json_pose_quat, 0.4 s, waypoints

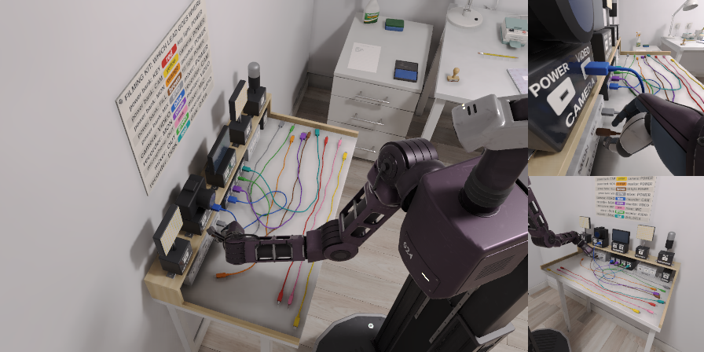R 416 -436 845, 46 -44 -77, -78 -61 -12, 11, tips 13 23 104, 13 56 105, 5 37 60, -8 34 55, -18 32 50. Base. Camera 555 292 2048, -22 -58 -78, -93 36 0
{"arm": {"position": [0.416, -0.436, 0.845], "rotation": [0.093, 0.837, -0.431, 0.325], "gripper": 0.011, "thumb": [0.013, 0.023, 0.104], "index": [0.013, 0.056, 0.105], "middle": [0.005, 0.037, 0.060], "ring": [-0.008, 0.034, 0.055], "little": [-0.018, 0.032, 0.050]}, "base": [0.000, 0.000, 0.000]}

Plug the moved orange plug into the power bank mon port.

{"arm": {"position": [0.414, -0.408, 0.863], "rotation": [0.019, 0.922, -0.277, 0.271], "gripper": 0.010, "thumb": [0.013, 0.024, 0.104], "index": [0.012, 0.055, 0.105], "middle": [0.006, 0.037, 0.062], "ring": [-0.008, 0.033, 0.055]}}
